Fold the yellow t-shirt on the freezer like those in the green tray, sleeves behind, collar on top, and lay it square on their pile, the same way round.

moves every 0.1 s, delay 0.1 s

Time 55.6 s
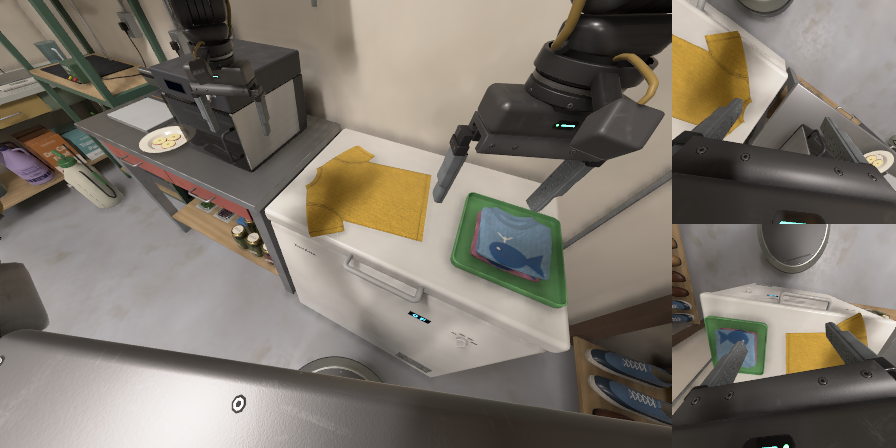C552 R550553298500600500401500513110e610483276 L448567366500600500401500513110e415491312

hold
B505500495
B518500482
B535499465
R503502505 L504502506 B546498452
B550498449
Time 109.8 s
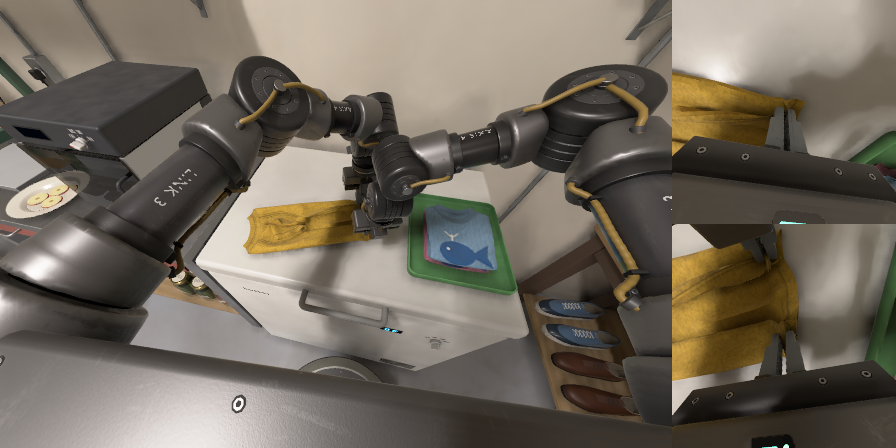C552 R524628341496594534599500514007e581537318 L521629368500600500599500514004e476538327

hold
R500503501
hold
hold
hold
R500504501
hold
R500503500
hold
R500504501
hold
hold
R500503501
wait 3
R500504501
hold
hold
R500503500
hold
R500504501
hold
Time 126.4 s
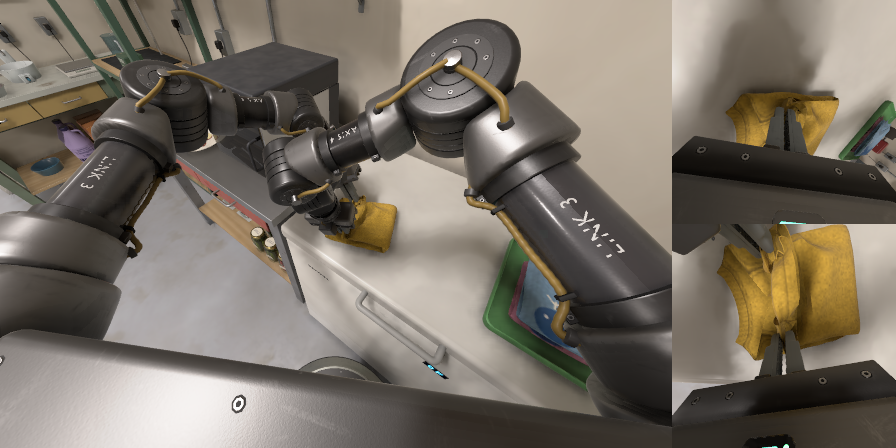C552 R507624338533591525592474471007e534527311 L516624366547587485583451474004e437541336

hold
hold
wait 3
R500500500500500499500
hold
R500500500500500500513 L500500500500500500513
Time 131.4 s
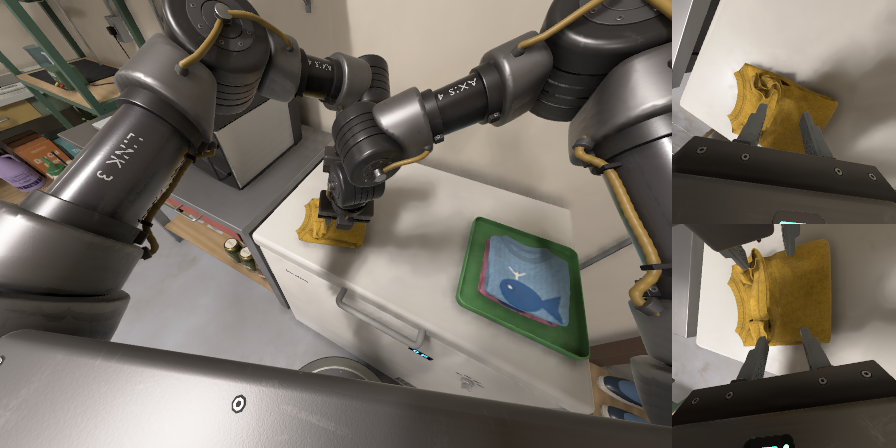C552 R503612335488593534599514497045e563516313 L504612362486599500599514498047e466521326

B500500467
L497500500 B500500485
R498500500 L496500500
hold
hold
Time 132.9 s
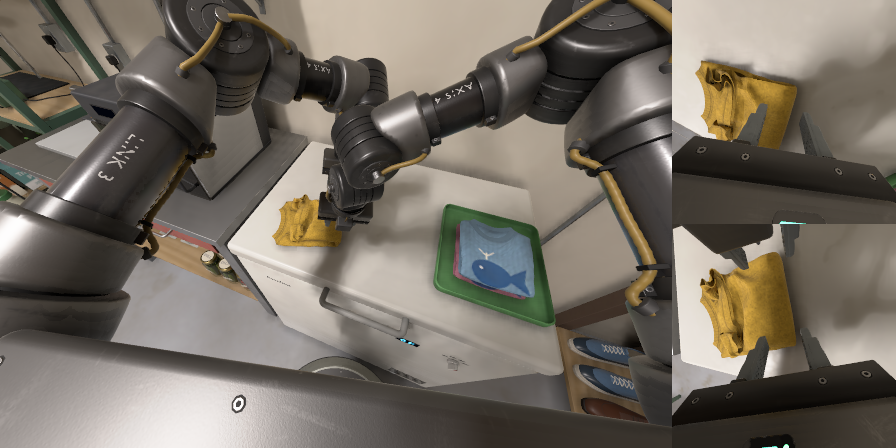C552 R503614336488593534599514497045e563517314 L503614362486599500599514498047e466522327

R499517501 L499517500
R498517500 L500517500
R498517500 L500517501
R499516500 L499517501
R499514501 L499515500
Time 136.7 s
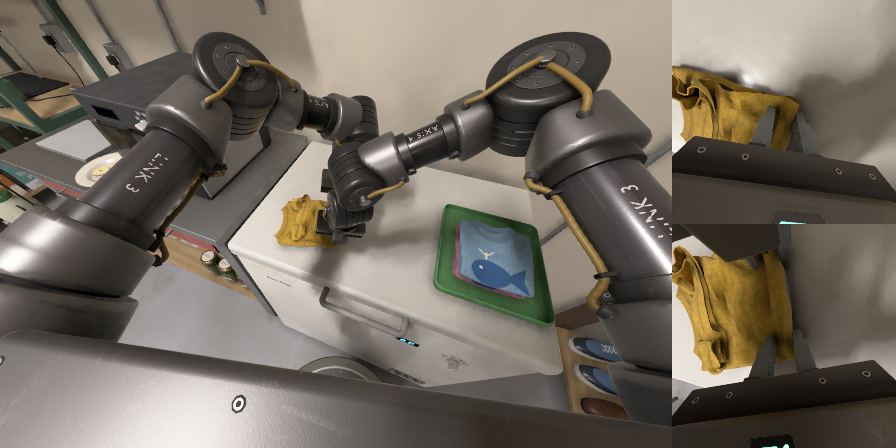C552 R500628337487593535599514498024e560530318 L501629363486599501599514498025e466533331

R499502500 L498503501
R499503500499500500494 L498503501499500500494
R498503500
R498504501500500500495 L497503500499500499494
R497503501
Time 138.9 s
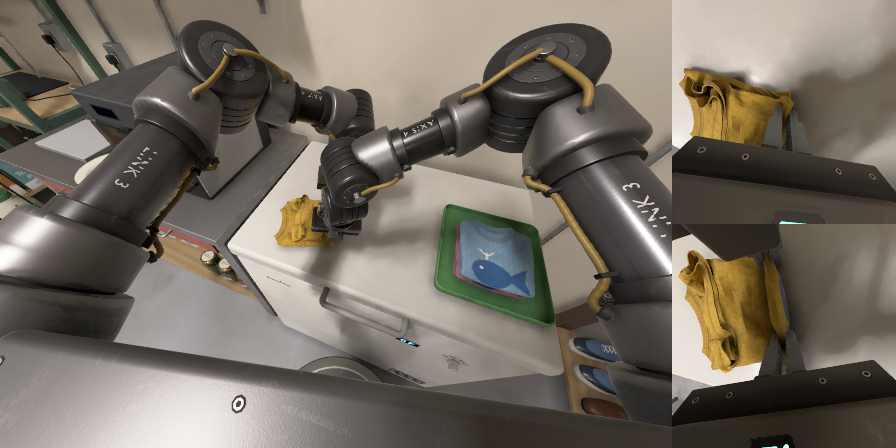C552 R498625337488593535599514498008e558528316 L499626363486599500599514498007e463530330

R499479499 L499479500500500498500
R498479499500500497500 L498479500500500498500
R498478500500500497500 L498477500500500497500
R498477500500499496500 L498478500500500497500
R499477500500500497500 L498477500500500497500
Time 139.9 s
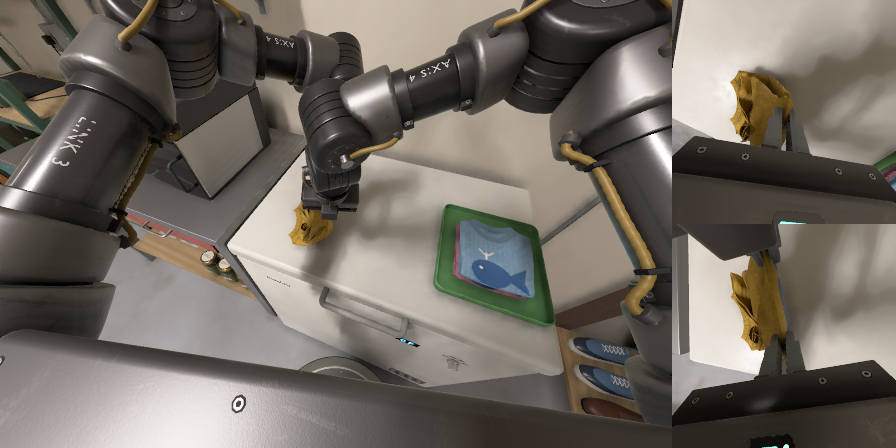C552 R497604337495594534600506498008e554512311 L498605363495600500600505497007e453516328

R498476500499500497500 L498477500500500497500
R499478500499500497500 L498479500500500497500
R499482500 L499482500
R499487500500500498500 L499486501500500499500
R499490500 L500490500500500499500
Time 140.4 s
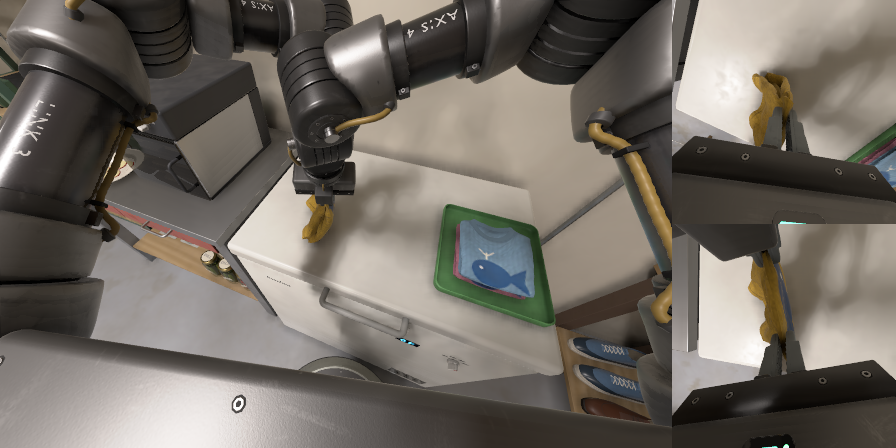C552 R496594337500594533600501498008e551504306 L497594363499600500600501498007e449510326

L500495500
hold
hold
R500500500
hold
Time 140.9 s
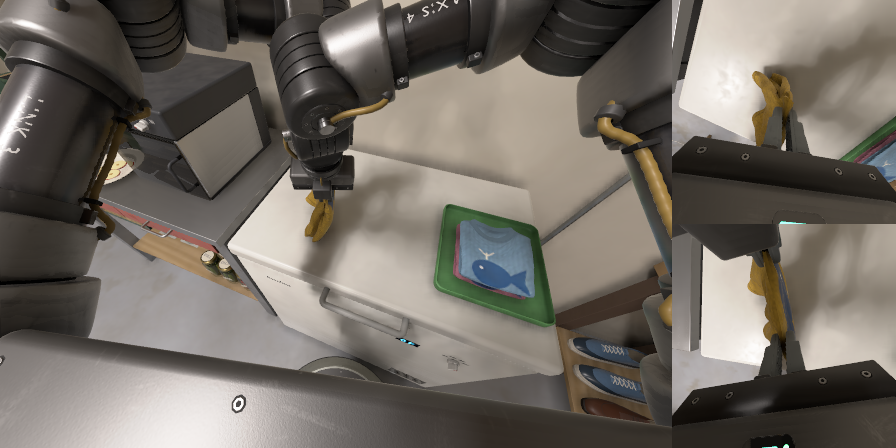C552 R496591337501594533600500498008e551502305 L497592363500600500600500498007e448508326

L500499500
R500498499 L500497500
R500493499e500493500 L500493500e500491499
R500486499e500485500 L500486500e500484499
R500478500e500478500 L500479500e500477500
R500473499e500474499 L500473499e500475499
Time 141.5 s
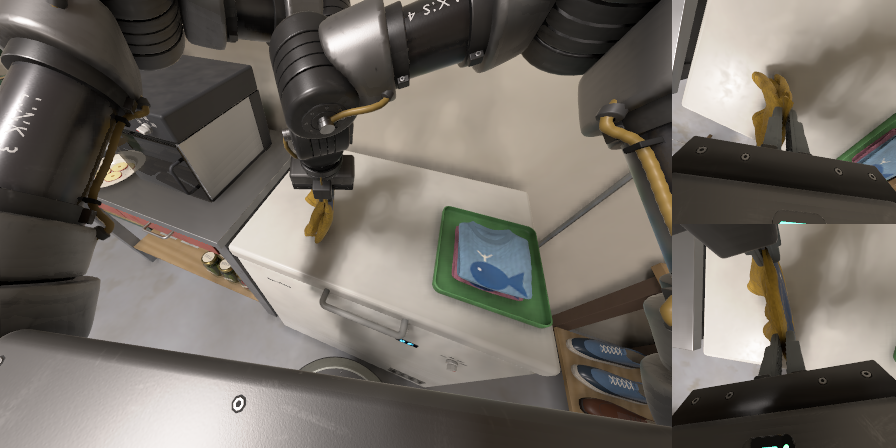C552 R496591337501594533600500498008e551503305 L497591363500600500600500498007e448509325

R500469499e501472498 L500470499e500473498
R500472500e501474499 L500472500e500474499
R500475500e500475500 L501475500e500475500
R500476500e500475500 L501475500e500475500
R500476499e500476500 L500475500e500476500
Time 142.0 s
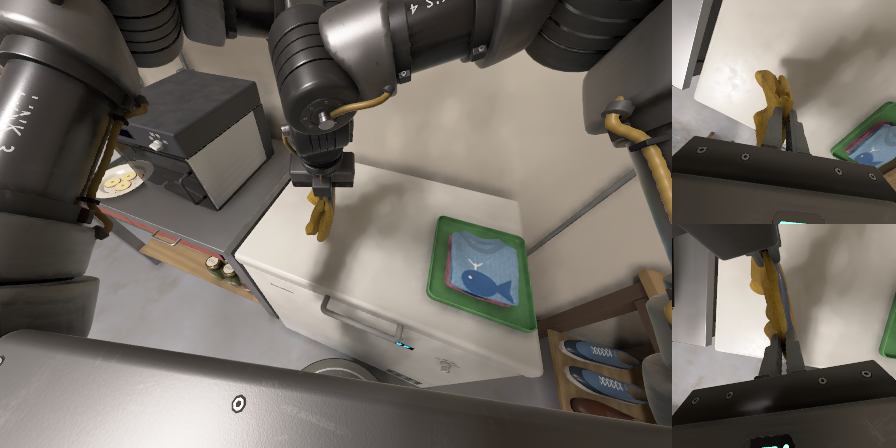C552 R496589337501594533600500498008e551503305 L497590363500600500600500498007e448508325

R500475499e500476500 L500475500e499476500
R500475499e500475500 L500475500e499475500
R500475500e500475500 L500475500e500475500
R500476500e500476500 L500477500e500476500
R500477500e500477500 L500477500e500477500
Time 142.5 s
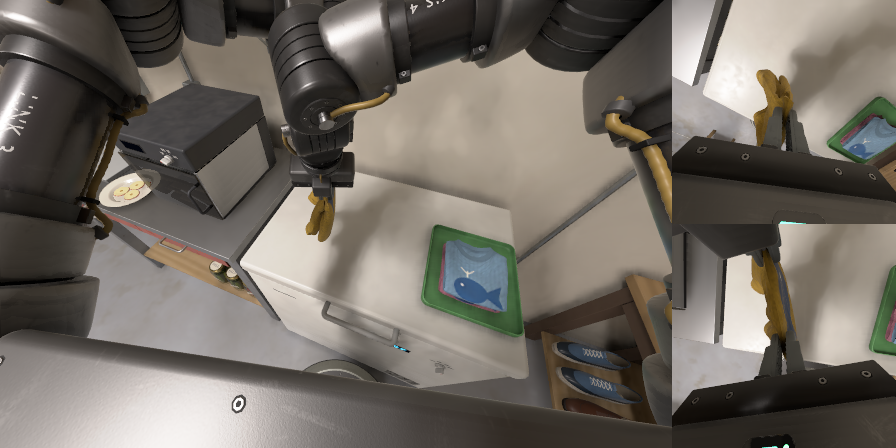C552 R496589337501594533600500498008e551502305 L497590363500600500600500498007e448508325

R500477500e500477500 L500477500e499477500
R500480499e500479501 L500480500e499479501
R500485499e499483502 L500485500e499483502
Le499491502
hold
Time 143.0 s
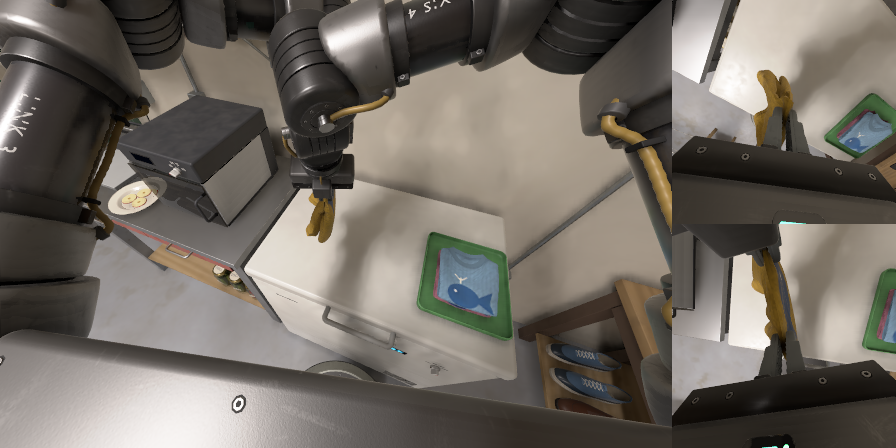C552 R496591337501594533600500498008e551503305 L497591363500600500600500498007e448508325

hold
hold
hold
hold
hold
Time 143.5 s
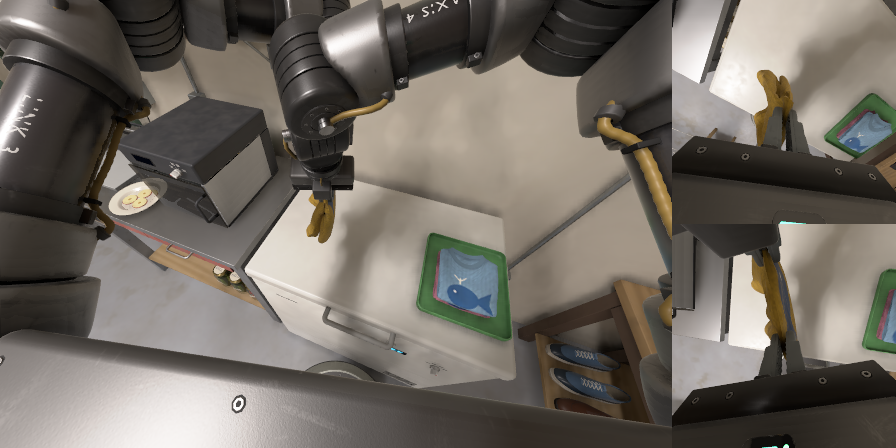C552 R496591337501594533600500498008e551502305 L497592363500600500600500498007e448508325

hold
hold
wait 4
B500500496
B500500486
B500500471
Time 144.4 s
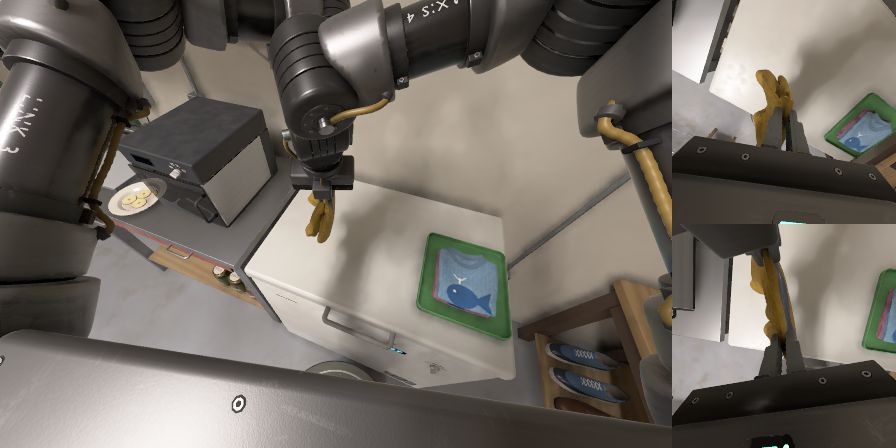C552 R496591337501594533600500498008e551502305 L497592363500600500600500498007e448508325

R503500500 L503500500 B500500457
B500500445
B500500436
R502499499 L503499499 B500500428
L501499499 B500500424
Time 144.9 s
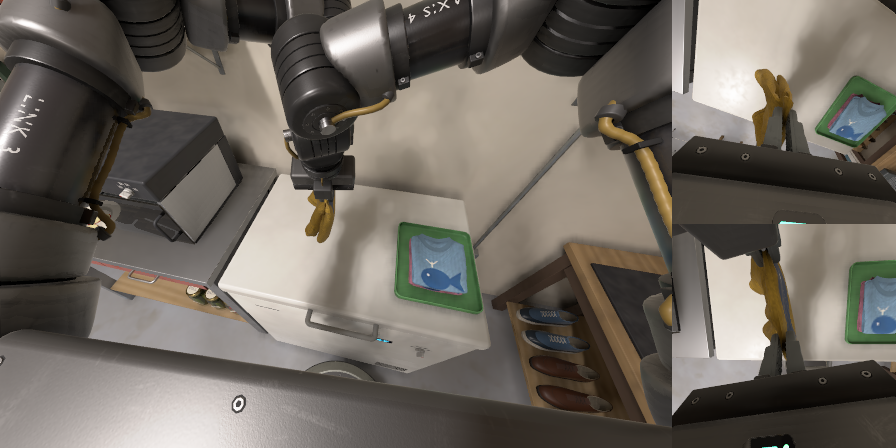C552 R496591337501594533600500498008e548502306 L497592363500600500600500498007e445508324

B500500422
L500499500500501500500 B500500424
B500500428
B500500435
B500500446
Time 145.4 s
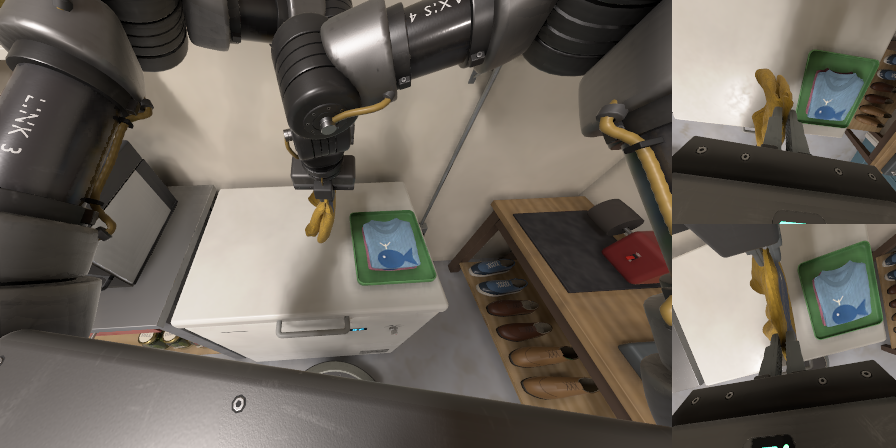C552 R496591337501594533600500498008e549502306 L497592363500600499600500497007e446508324

L498499499 B500500457
B500500471
L497500500 B500500486
R497500500 L496500500
R497500500
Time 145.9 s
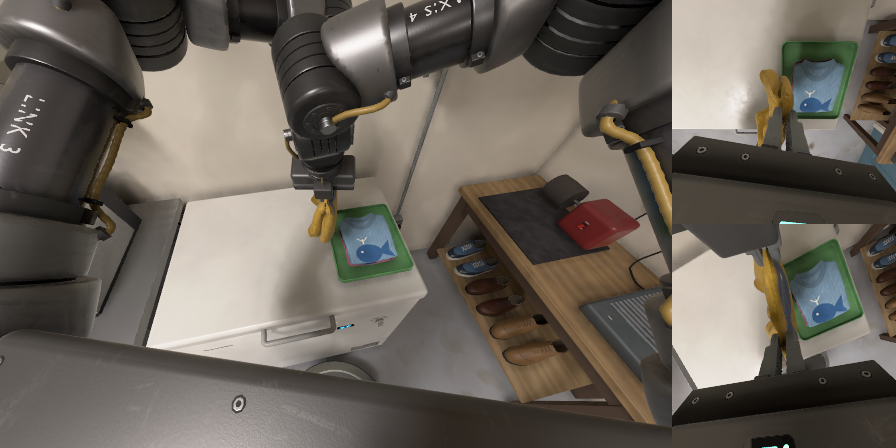C552 R496591337501594533600500498008e551502305 L497591363500600500600500497007e448508326

hold
hold
hold
hold
hold
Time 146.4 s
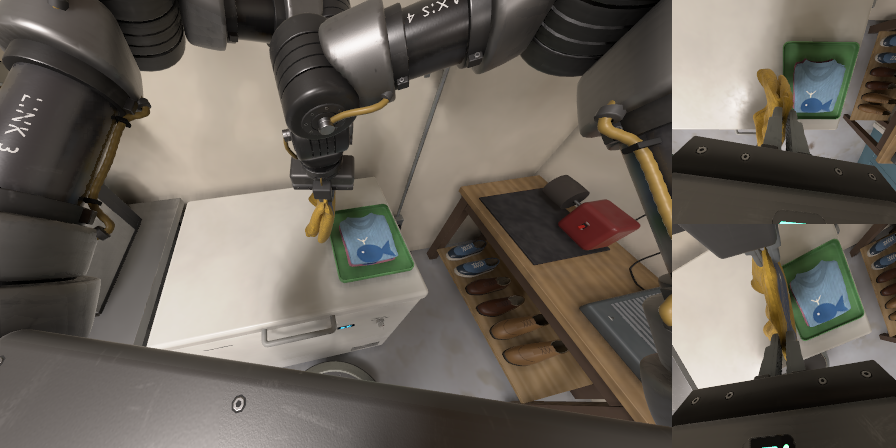C552 R496591337501594533600500498008e551502305 L497591363500600500600500497007e448508326

hold
hold
hold
hold
hold
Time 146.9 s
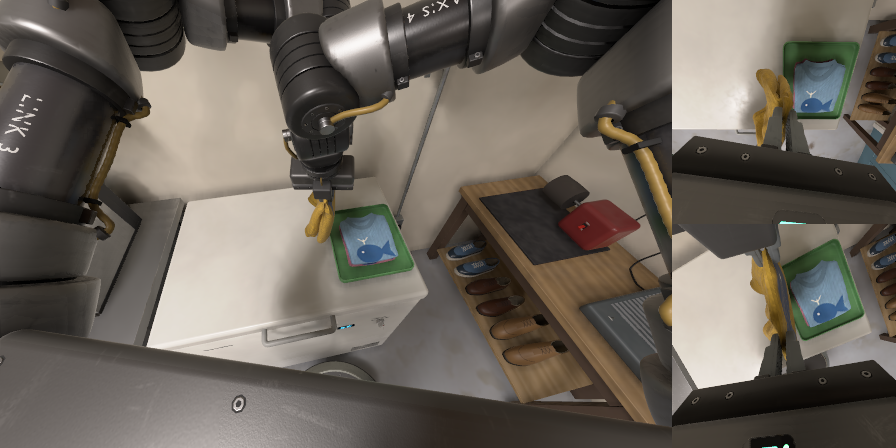C552 R496591337501594533600500498008e551502305 L497591363500600500600500497007e448508325

R501500500500499500500 L500500501500499500500
R502500501500498500500 L500500502500498500500
R503501502500497500500 L500500502500497500500
R504501503500496499500 L500500503500496499500
R506501504500495499500 L501501503500495499500
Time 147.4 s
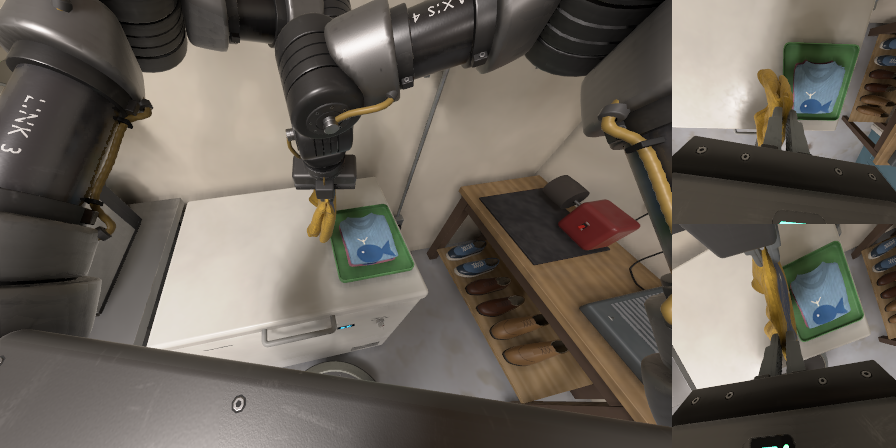C552 R496591338500594533600500501008e552502305 L497592364500600499600500500007e449508326

R506500504500494499500 L500501504500494499500
R507500505500493500500 L500501505500493500500
R507501505500493500500 L501501505500493499500
R509502506499492499500 L501501505500492499500
R509502507500491499500 L501501506500491499500
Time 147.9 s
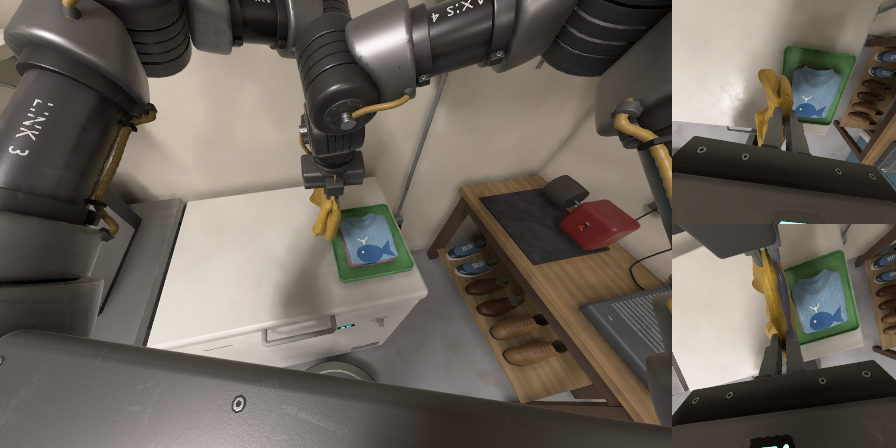C552 R499592340497594533599499512008e556503306 L497592366502600499599498511007e449510326

R510501508500490499500 L500501506500490499500
R510501509500489499500 L501502507500489499500
R512501510500488499500 L501501507500488499500
R512501511500487499500 L501501507500487499500
R513502512500486499500 L501502507500486499500
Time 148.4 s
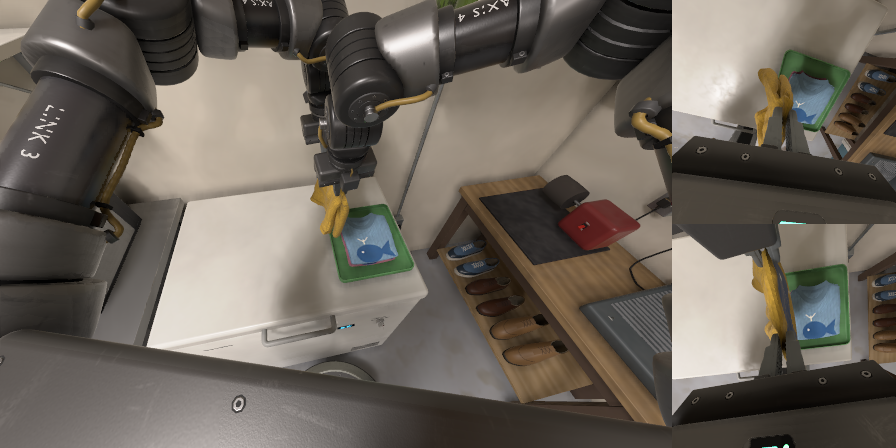C552 R504593344493594532596497529008e563504307 L497593369503600500596497528007e449512327

R513502512500486498500 L502502508500485498500
R514502513501485498500 L502502508500485498500e502503501
R514502514501484499500 L501502508500484498500e502499500
R515502515501484499500 L501502507501484499500
R515502515500484499500 L502502507501484499500
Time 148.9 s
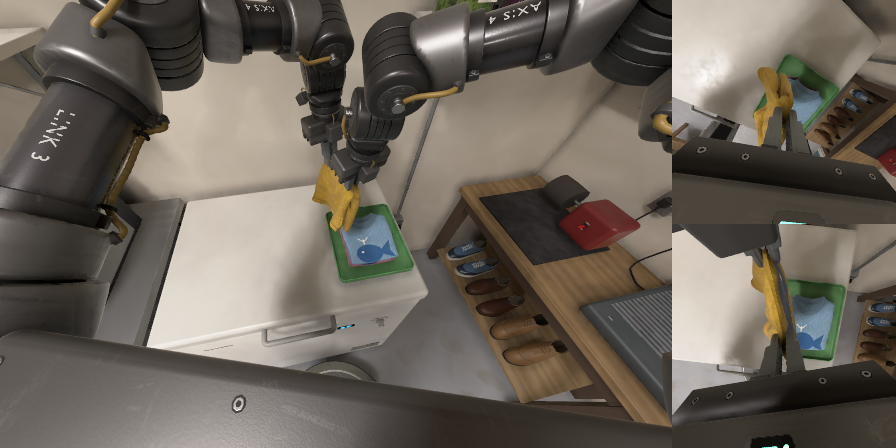C552 R511594350488594530585494552008e572505308 L498594373506600500586495551007e450514328

R514502516501484498500 L503502507501484498500
R514503516501484498500 L503502507500483498500
R513503516501484499500 L502502507501483498500
R513503516501484499500 L503503506501484498500
R513502517501483499500 L503502506501484499500
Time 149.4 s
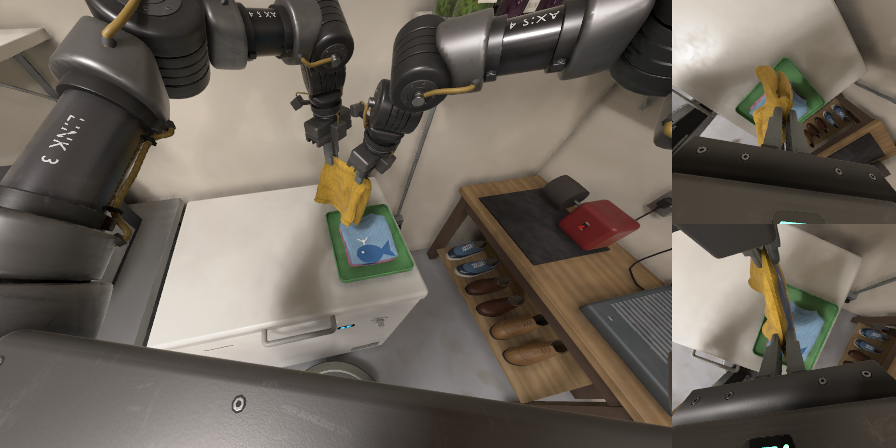C552 R518595358482595527569492572008e579508308 L499595376508600504569492572007e451517329

R513502517501484499500 L504502505501484499500
R513502517501484499500 L504502505501484499500
R512502517501484499500e502501500 L504503506501484498500e503502500
R511502517502484498500e500501500 L504502506501484498500e505499499
R511502518502484498500 L505502505501483499500e505499498
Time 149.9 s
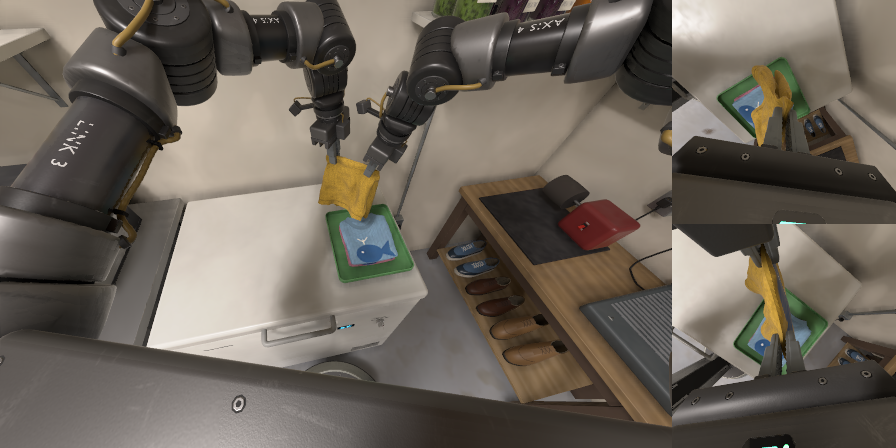C552 R523596366477595523547490588008e583510309 L501597379509599507548489587007e451519330

R511502517502484499500 L505501504501483499500e506503500
R511502518501484500500 L506502504501484499500
R511502518501484499500 L506502504502485499500
R509502517501485499500 L506502504502485499500
R508502516502486499500 L505502504501485499500
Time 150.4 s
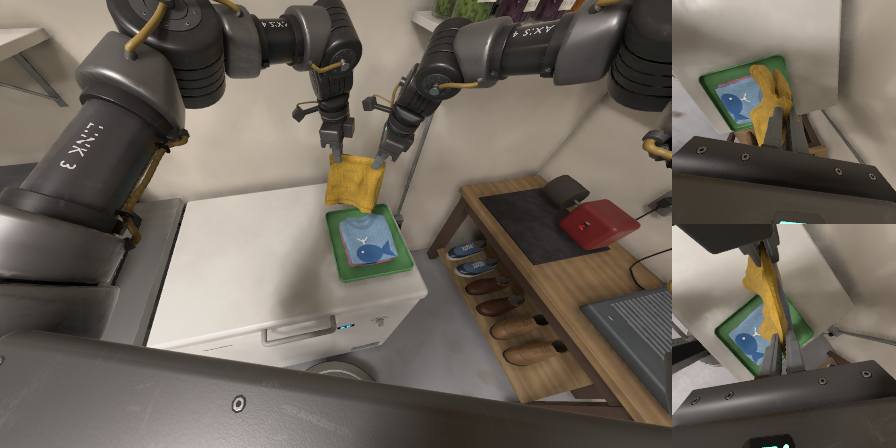C552 R529597375473594519523487597007e582512310 L504597381508599512523487596007e454520330

R507502515502486500500 L505502503501486499500
R507501514502487500500e495512506 L506502503501488500500e510501498
R507501513501488500500e494512506 L507501503501488500500e510497497
R506502512501490499500e492512506 L506501503501489500500
R505502512501490499500 L505501502501490499500
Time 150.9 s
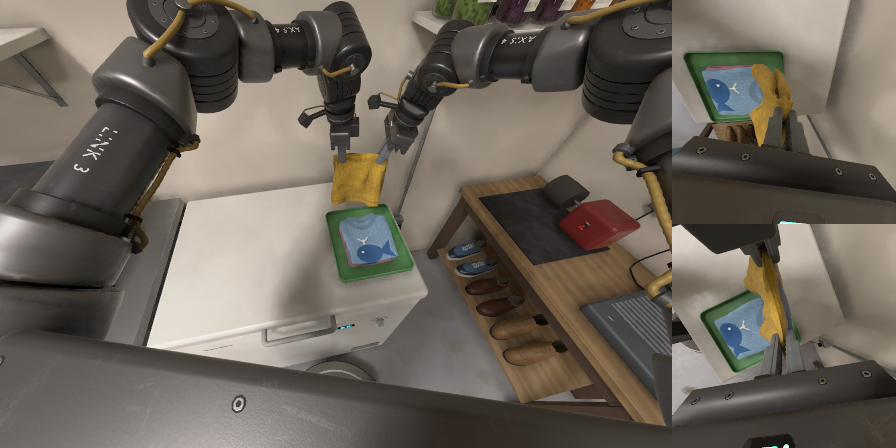C552 R532598382470594515502485599007e579517312 L506598383506599515502485599007e458522329

R504502510501491499500 L504502502501491499500
R503500510501492500500 L503501502501491500500
R503500508501493500500 L503501502501492500500
R504501507501493500500 L504500501501493500500
R503501506501494500500 L505500501501494500500
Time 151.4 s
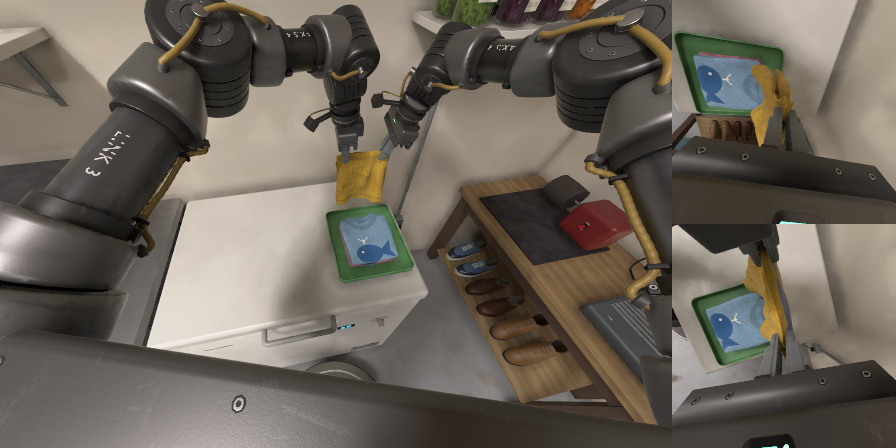C552 R534599387469594512488483598007e575520314 L508599384504598517488483598007e462523329

R502501505501495500500 L504500501501495500500
R501500505501496500500 L502500501500496500500
R501500504500497500500 L501500501500497500500
R501500502500498500500 L501500500500498500500
hold
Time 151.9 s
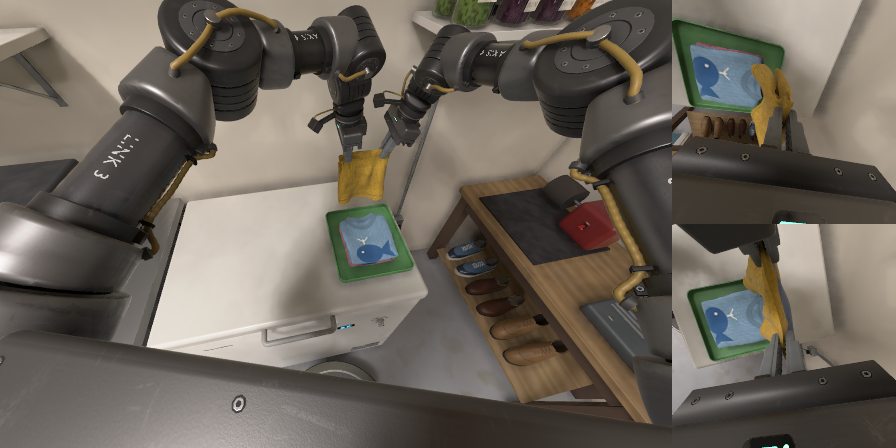C552 R535599389468594511481483597007e572523315 L510599385503598518481483597007e465524328

hold
hold
L499500499
hold
hold
hold
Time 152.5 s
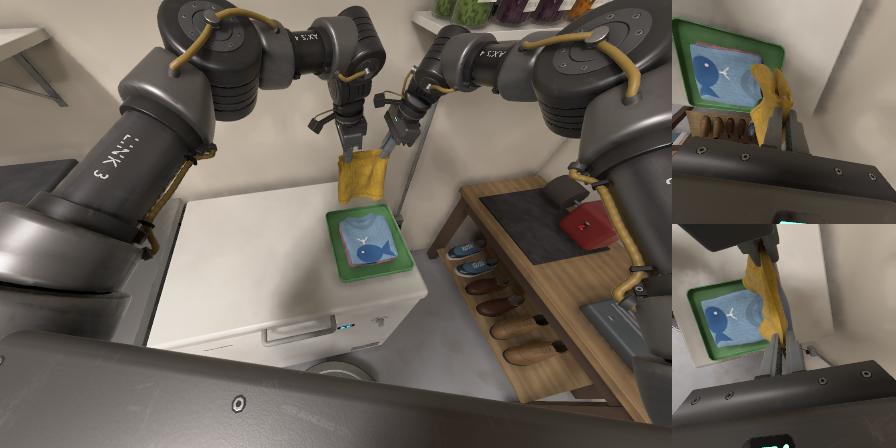C552 R535599389468594511481482597007e572523315 L510599384503598518481483597007e464524328

hold
hold
hold
R499501501 L500501502
R499503503501499500500e496509503 L499503504501500500500
R499506506 L499505506502500500500
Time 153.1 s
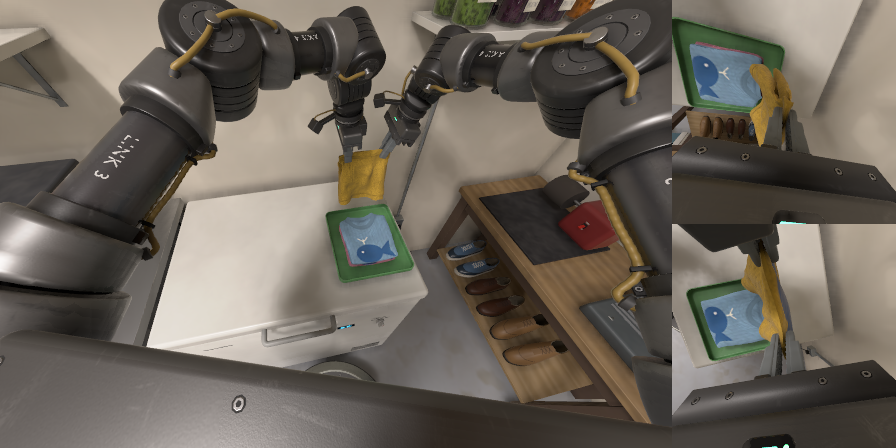C552 R535599390468594511481482597007e572523315 L510600385503598518481483597007e465524328

R499508507502500500500 L498507507502499500500
R498509509503500500500 L498510508503499500500
R498511509504500501500 L498511509503500500500
R498513509504500501500 L498513509504500501500
R499514508504500501500 L498514509504500501500
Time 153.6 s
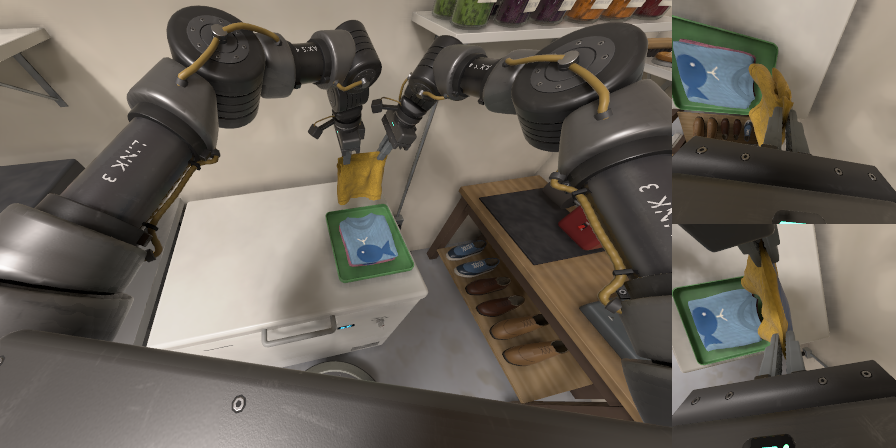C552 R534604393467593515481478596007e570528317 L509604389503597522481479596007e464527329

R499515507504500501500 L499516507505500501500
R499515506505500501500 L499515506505500501500
R499516504505500501500 L499515504505500501500
R499516502505500501500 L499515502505499500500
R500516501504500500500 L500516501505499500500
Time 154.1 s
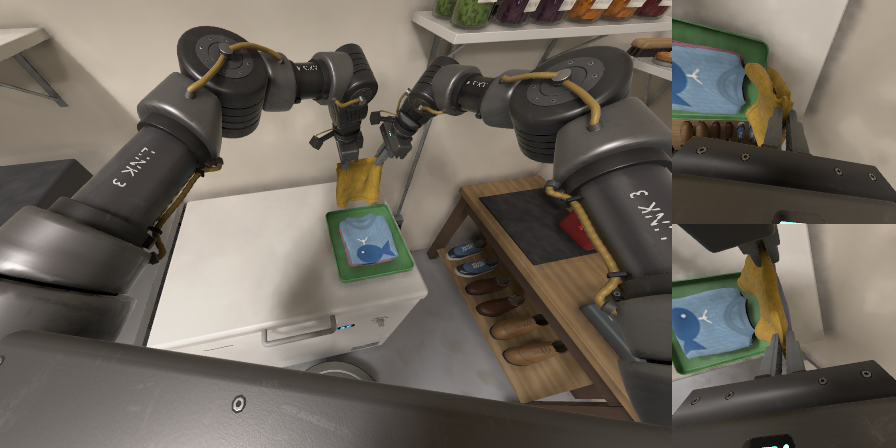C552 R534611396466592521481471594007e573533318 L508611392501596529481471594007e464531330

R500515501504500501500 L500516501505500501500
R500516499504500501500 L500517500504500501500
R500516498504500501500 L500516498503500501500
R501518494503499500500 L501517494503500500500
R502518490502499500500 L502518490e497506502
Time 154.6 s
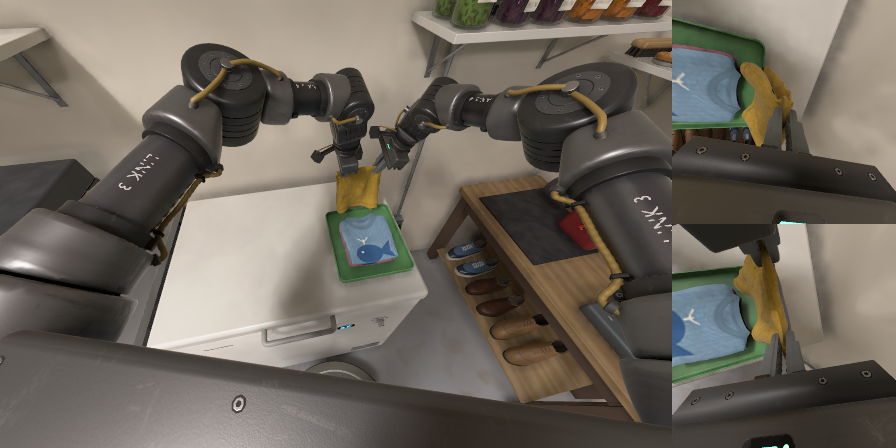C552 R534619396465590527482465592007e578537318 L508619391500594535481465592007e462536332

R502517487502500500500 L502517487502500500500
R503514486502500501500 L502514486
R503511485502500501500 L504511485502500500500
R504509486 L503508486502500500500
R503507486502500500500 L503507486
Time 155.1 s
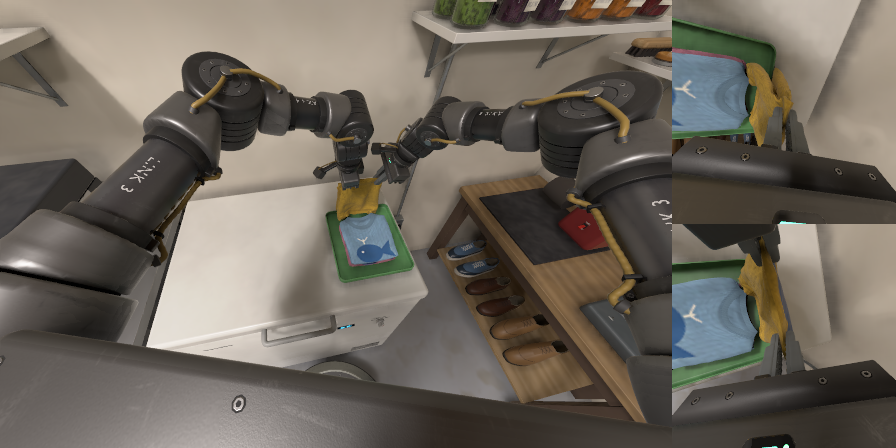C552 R535626390464589529481462591007e585539317 L510626385500592538482462591007e460538333

R503505485 L502506486502499501500
R503505484502500500500 L503506484
R503504484 L504505483
R504504483 L504504483501500500500
R503503483501500501500 L503504483502500500500
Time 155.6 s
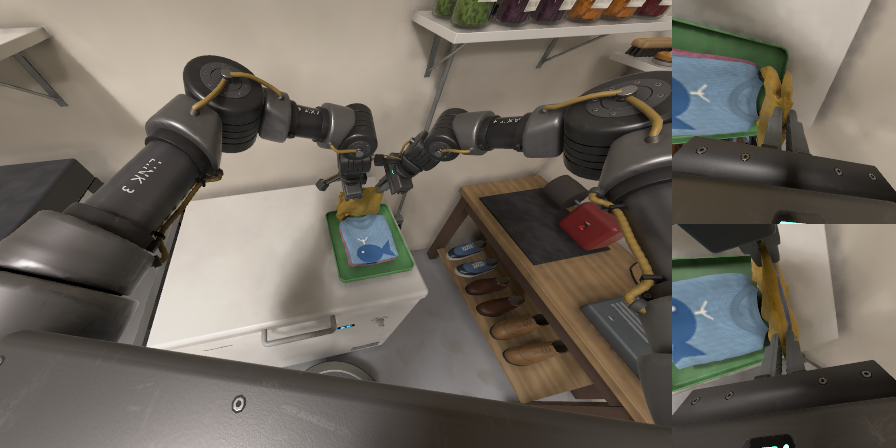C552 R536629383464588532482460590007e592538315 L511629378499591540481460590007e460539333

R503503484 L502503484
R503502484502499500500 L502502485
R503501487 L503500487501500500500
R502501489501500500500 L503500489
R502500492 L502500492
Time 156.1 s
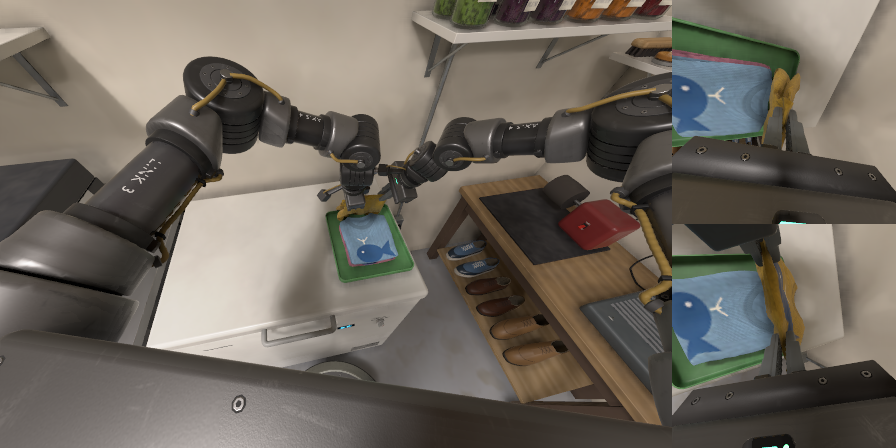C552 R538630376464587533481458589007e599537313 L512630371499591543482458589007e460539333

R501500493 L501500494
L500500496
hold
hold
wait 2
R500500498501500500500 L500501499501500501500
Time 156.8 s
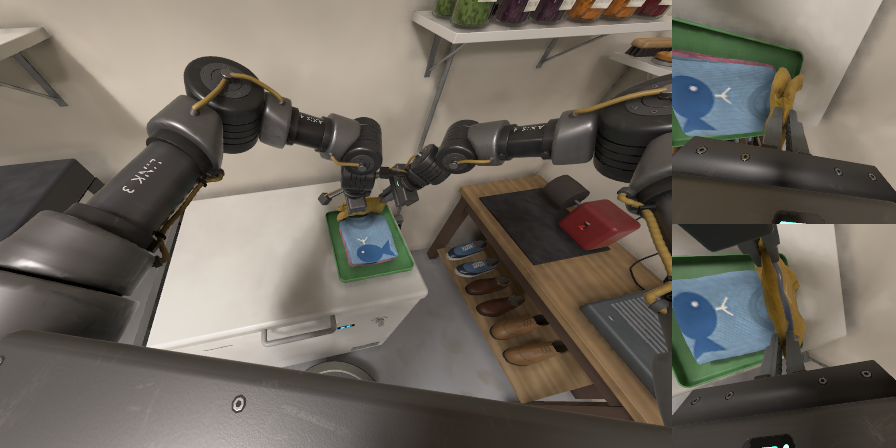C552 R538630374464587533482458589007e601537312 L513630369499590543482458589007e460539333

R501501496 L501502497
R501503494502500500500 L501503494
R502504493 L502503492502500500500e504499499
R502506491502500501500e511509497 L502505491e505501499
R502506489502500501500e515513495 L502506489502500500500e506502499
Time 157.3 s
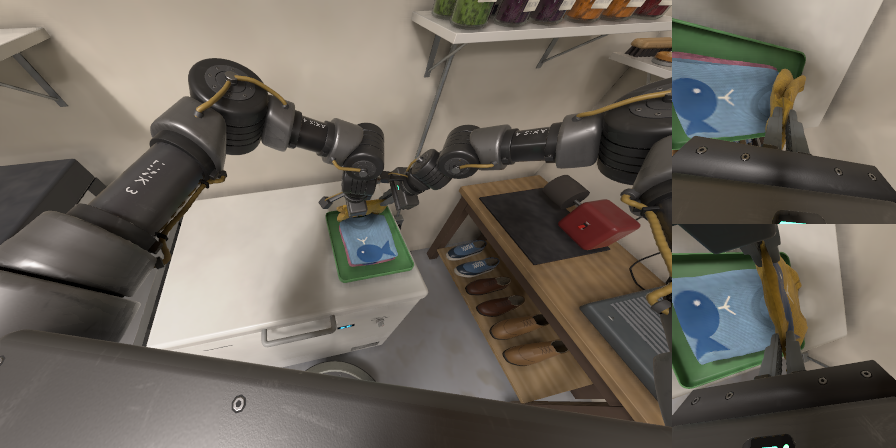C552 R539632372464586535482457588007e602537311 L513632367498590544482456588007e461540332

R503509486502500501500e517517494 L502509487502500501500e509504498
R503509486503500501500e515513494 L503509486503500501500e510506498
R504511485503500501500e514511494 L503510485503500501500e510508498
R503510485504500501500e512509495 L503510485503500501500e511507497
R502510485e511510495 L503511484503500501500e511509497
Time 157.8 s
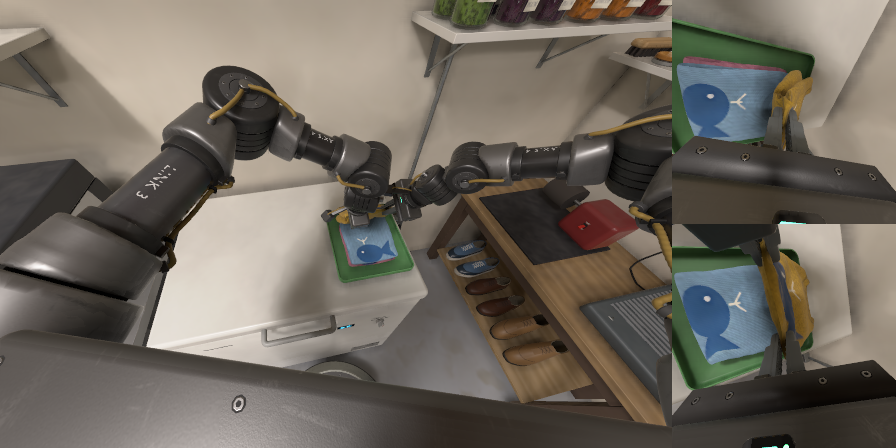C552 R540636365462584539483453586007e609543309 L515636361497588548483453586007e465542332

R503510485503500500500e511510495 L503510485503500501500e513507496
R503510485503500500500e511510495 L503510484503500501500e514510496
R503511484504500501500e511510494 L503511485503500501500e513510496
R503512485504499501500 L503512485503500501500e514510495
R503512485 L503511485504500501500
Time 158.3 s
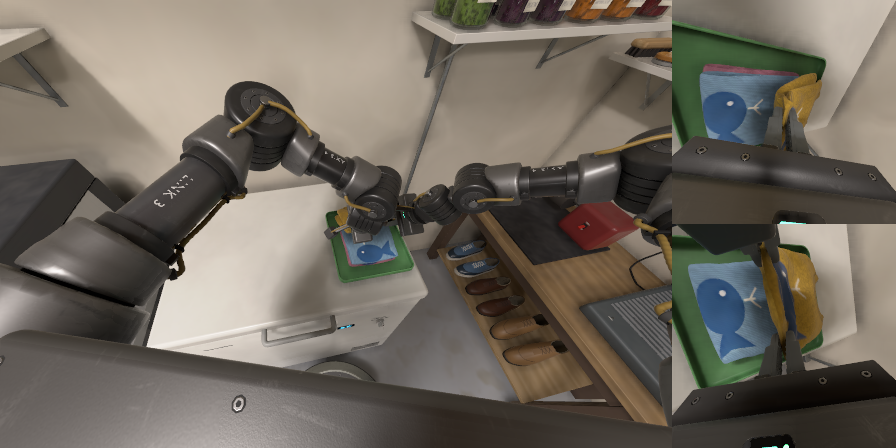C552 R541641358462582543483448584007e614548306 L516641354496585552484448584007e471546330

R504512485503500501500 L502511485504500501500
R503511485503500501500 L503511485504500500500
R503512485504500501500 L502513485503500500500
R503512486504500500500 L503513485503500501500
R503513486503500500500 L502513486503500501500
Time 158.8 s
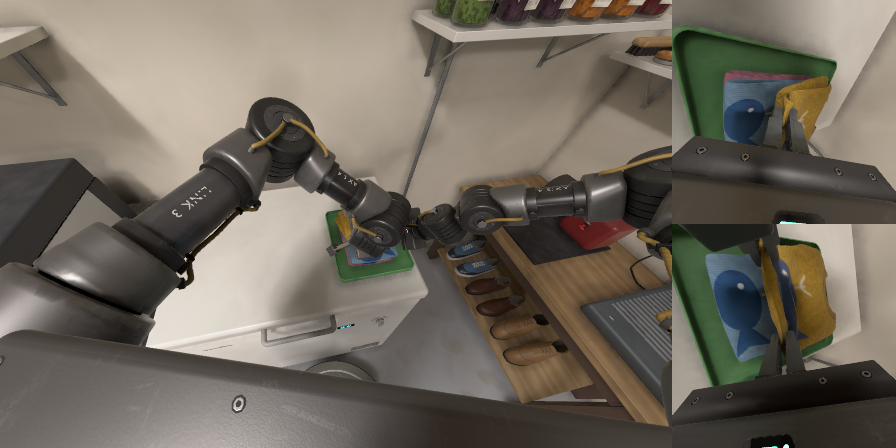C552 R543646351460579547484443581007e619553303 L517646347496582557484444581007e478550327

R503513487503500501500 L503512487504500501500
R503513487503500501500 L502512488
R502511489503500501500 L502511489503500501500
R501509491 L501509491
R501508493502500500500 L501508492502500500500
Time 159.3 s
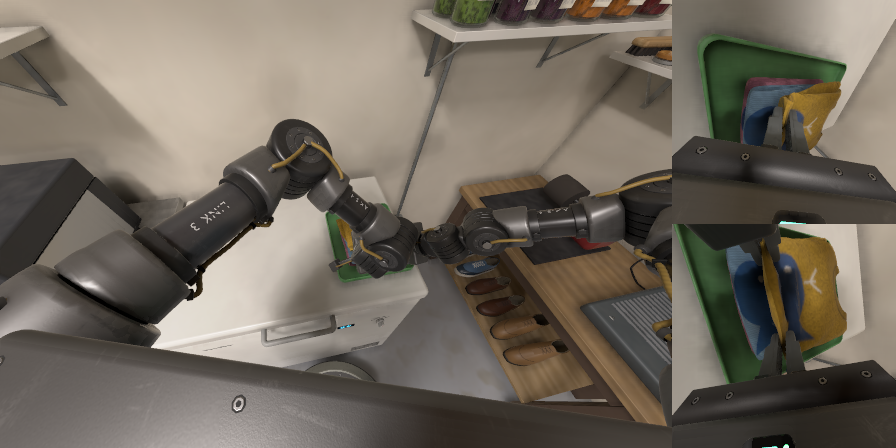C552 R544652346460576551484439578007e623560300 L518652341495579561485439578007e484556324

R501506494 L501506494
R500505496501500500500 L501505496501499500500
hold
L500503499
R500502499
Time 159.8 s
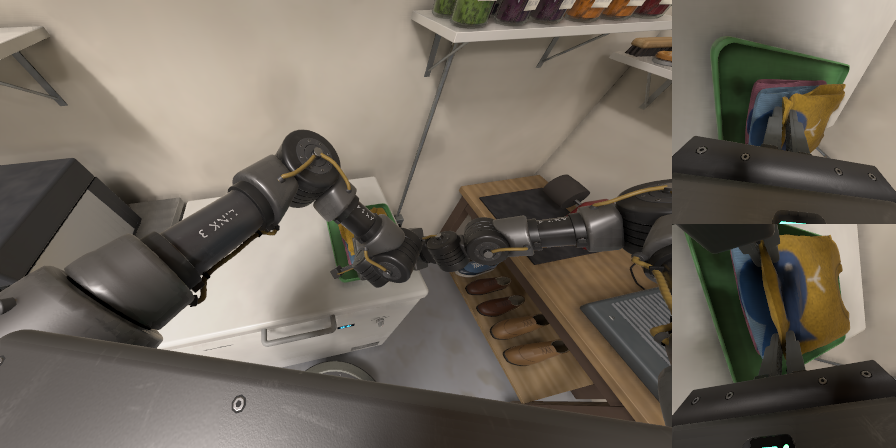C552 R544654344460575553484438577008e624564299 L519654339494578562485438577007e487560322

hold
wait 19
R500500498 L500500498
R501499496500500500511 L500499496499500500511
R501497497 L500498497
R501497499499500500523 L500497499499500500521
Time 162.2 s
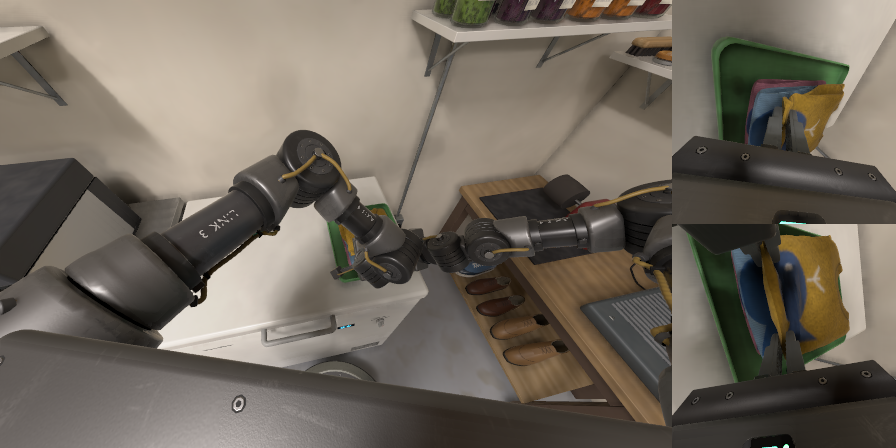C552 R544653343460575553485438577008e625564298 L519653338494578562485438577010e488559321

R501497501 L500496501
R500498502 L499496502
R500496503 L499497502
R500496501 L499496501
R500496500 L500497500
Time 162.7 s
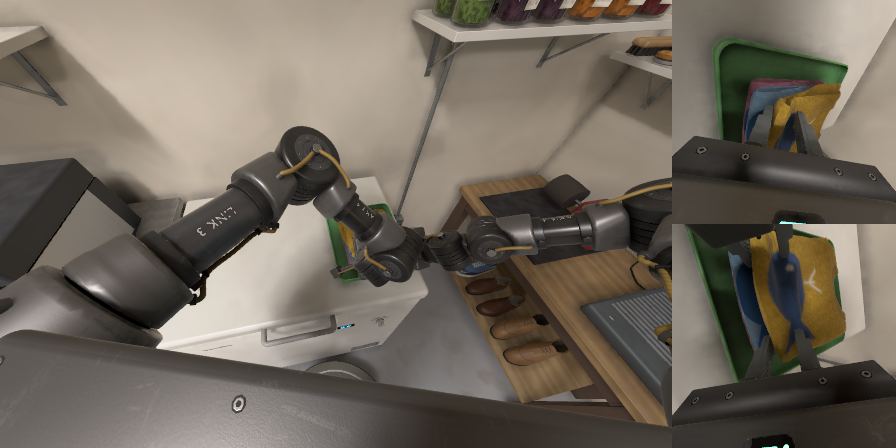C552 R545652343460575552485438577031e625562298 L519652338494579562485438577031e487558322

R500497499 L501497499
R501497499 L501497498499501499500
R502496498499500500500 L502496497
R503495496498500500500 L501494496499501499500e501490500
R503493495498500499503 L501493494498500499503e503486499
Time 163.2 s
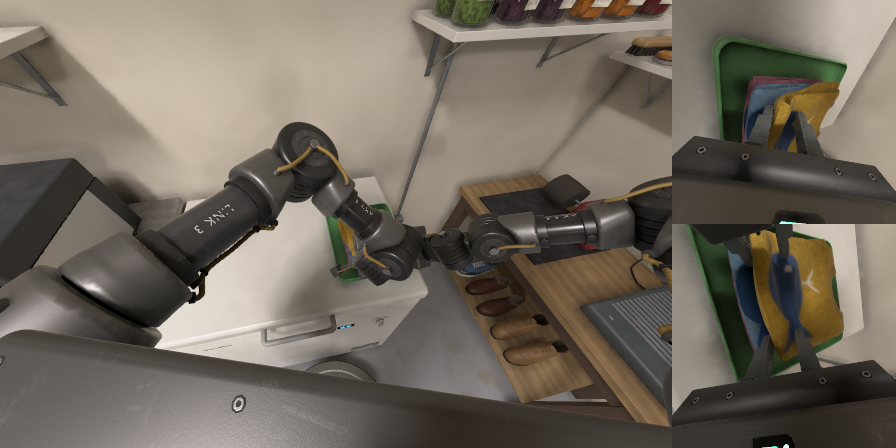C552 R545651343460575552484439577031e626561298 L519650338495579561485439578031e486557322

R504492494498500499500e505492497 L500491493498500499500e504484499
R504491494498500499500 L500490493498500499500
R505489494497500500500 L500489492498501499500
R505488494497500500504 L499488493497501498504e496485503
R505488493494500499500 L498488492494501497500
